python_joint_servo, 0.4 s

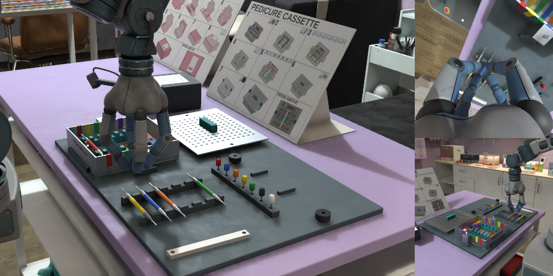R joints 86 -97 3 120 7 61 21, 359 -134 98, -6 -7 -100, 96 -27 -4, 20, tips 0 -20 157, 19 0 158, 0 19 157, -19 0 158. Torso joints 552. Base. Camera -19 -1006 544, 48 79 -39, 86 -51 2
arm.servo_j([1.495, -1.685, 0.044, 2.102, 0.118, 1.067, 0.359])
arm.gripper.move(0.020)
arm.move_thumb(0.000, -0.020, 0.157)
arm.move_index(0.019, 0.000, 0.158)
arm.move_middle(0.000, 0.019, 0.157)
arm.move_ring(-0.019, 0.000, 0.158)
torso.move(0.552)
base.move(0.000, 0.000, 0.000)

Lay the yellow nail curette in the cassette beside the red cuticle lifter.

arm.servo_j([1.584, -1.632, 0.040, 2.162, 0.036, 0.967, 0.599])
arm.move_thumb(0.000, -0.020, 0.158)
arm.move_middle(0.000, 0.020, 0.157)
